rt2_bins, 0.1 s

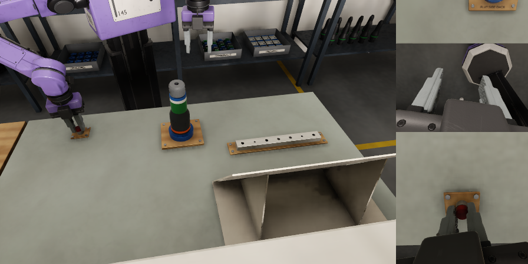R 372 -368 32, 0 0 -100, -25 -97 0, 18. L 455 74 227, 0 1 -100, -57 -82 -1, 59. Base. Camera 1082 -317 601, -59 36 -72, 53 85 -2

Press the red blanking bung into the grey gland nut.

0 128 129 140 128 128 128 255 128 128 128 128 128 128 95 128 128 128
